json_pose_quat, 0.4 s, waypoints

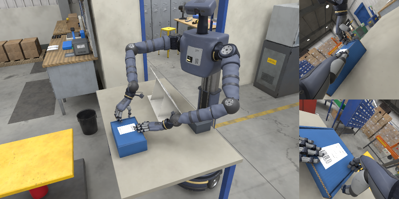R 625 -141 916, 1 0 -100, 100 7 1, 54, tips 15 12 124, 21 81 125, 4 82 125, -12 82 122, -28 84 109. L 562 36 847, 25 -30 -92, -59 71 -39, 30, tips 55 -104 74, 27 -144 97, 4 -154 101, -18 -145 97, -40 -123 85. Base. Camera 1184 844 1720, -53 -67 -51, -77 64 -5
{"right": {"position": [0.625, -0.141, 0.916], "rotation": [0.006, 0.681, 0.732, 0.004], "gripper": 0.054, "thumb": [0.015, 0.012, 0.124], "index": [0.021, 0.081, 0.125], "middle": [0.004, 0.082, 0.125], "ring": [-0.012, 0.082, 0.122], "little": [-0.028, 0.084, 0.109]}, "left": {"position": [0.562, 0.036, 0.847], "rotation": [0.069, -0.334, 0.921, -0.189], "gripper": 0.030, "thumb": [0.055, -0.104, 0.074], "index": [0.027, -0.144, 0.097], "middle": [0.004, -0.154, 0.101], "ring": [-0.018, -0.145, 0.097], "little": [-0.040, -0.123, 0.085]}, "base": [0.000, 0.000, 0.000]}

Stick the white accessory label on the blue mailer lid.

{"right": {"position": [0.625, -0.141, 0.910], "rotation": [0.000, 0.681, 0.732, -0.001], "gripper": 0.056, "thumb": [0.015, 0.012, 0.125], "middle": [0.004, 0.085, 0.127]}, "left": {"position": [0.558, 0.039, 0.839], "rotation": [0.062, -0.334, 0.924, -0.175], "gripper": 0.015, "index": [0.027, -0.140, 0.100], "middle": [0.005, -0.147, 0.109], "ring": [-0.017, -0.139, 0.104], "little": [-0.040, -0.123, 0.084]}}
